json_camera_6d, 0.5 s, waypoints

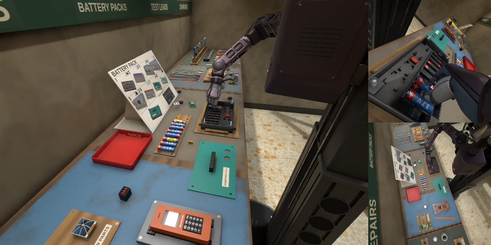R 159 -81 920, 0 79 61, -30 58 -76, 4, tips 16 28 104, 13 52 105, 6 37 53, -8 36 47, -18 35 43. Base. Camera 1266, -1 -84 -54
{"arm": {"position": [0.159, -0.081, 0.920], "rotation": [0.955, 0.179, -0.235, -0.295, 0.580, -0.759], "gripper": 0.004, "thumb": [0.016, 0.028, 0.104], "index": [0.013, 0.052, 0.105], "middle": [0.006, 0.037, 0.053], "ring": [-0.008, 0.036, 0.047], "little": [-0.018, 0.035, 0.043]}, "base": [0.000, 0.000, 0.000]}

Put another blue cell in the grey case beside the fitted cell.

{"arm": {"position": [0.159, -0.087, 0.916], "rotation": [0.955, 0.179, -0.235, -0.295, 0.580, -0.759], "gripper": 0.008, "thumb": [0.017, 0.025, 0.104], "index": [0.013, 0.056, 0.106], "middle": [0.006, 0.037, 0.053], "ring": [-0.009, 0.036, 0.047], "little": [-0.018, 0.034, 0.044]}, "base": [0.000, 0.000, 0.000]}
